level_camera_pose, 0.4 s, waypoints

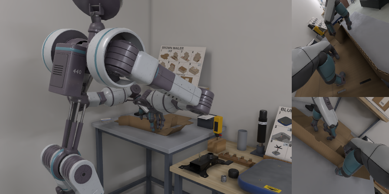R 66 599 1889, 3 100 1, 57 -2 82, 46, tips 21 25 153, 30 90 155, 6 93 155. L 10 624 2063, 9 99 7, -78 2 63, 38, tips 22 -18 142, 22 -98 145, 8 -55 93. Base. Camera 637, 0 21 98, 100 0 0
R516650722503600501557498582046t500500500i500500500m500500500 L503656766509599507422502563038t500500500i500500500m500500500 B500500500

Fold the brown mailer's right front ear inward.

R513650726503600501556498583033t500506500i500494500m500493500 L502663765508600506423502564023t502494501i500503501
